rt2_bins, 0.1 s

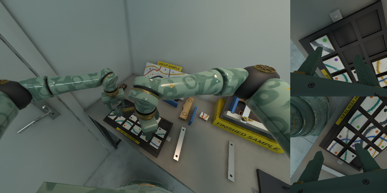R 320 20 153, -1 0 -100, 93 37 -1, 64. L 480 201 72, -1 0 -100, 40 -92 0, 64. Base. Head 5 46. Camera 139 7 536, 69 6 -72, 8 -100 0

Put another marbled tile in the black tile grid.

0 128 128 128 128 128 128 107 128 128 128 128 128 128 107 130 122 139 128 128
